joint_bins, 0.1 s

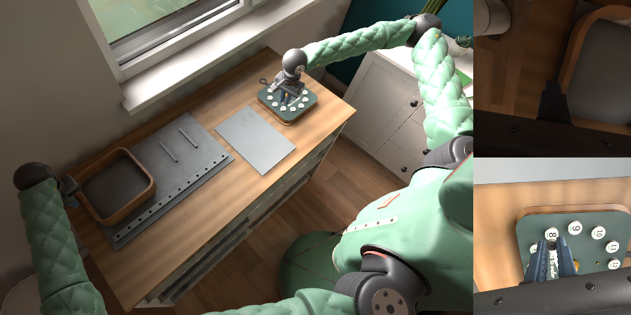R joints 96 57 -97 120 -88 86 -33, 665 -243 88, 0 0 -100, 99 10 0, 14. L joints 99 57 -104 71 -83 85 11, 894 602 93, 0 0 -100, -3 -100 0, 0. Torso joints 527. Base. Camera 303 452 968, 32 -36 -88, -73 -69 1

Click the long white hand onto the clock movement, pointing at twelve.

127 131 130 126 128 129 90 0 128 128 128 128 128 128 128 0 128 128 128 128
